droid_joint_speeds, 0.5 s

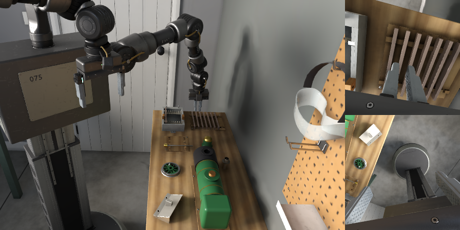R joints 144 -4 -91 107 -63 49 -147, 311 59 494, 0 0 -100, 0 -100 0, 110. L joints 4 105 -99 85 7 17 51, 49 775 72, 4 5 -100, 63 77 6, 13. Torso joints 835. Base. Camera 944 -251 875, -62 57 -53, 65 76 6

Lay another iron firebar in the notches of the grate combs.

[0.00, 0.00, 0.00, 0.01, 0.00, 0.00, 0.00, 0.00, -0.08, -0.43, 0.74, -1.08, -0.86, 0.66, -0.43, 0.88, 0.000, 0.000, 0.000, 0.000]
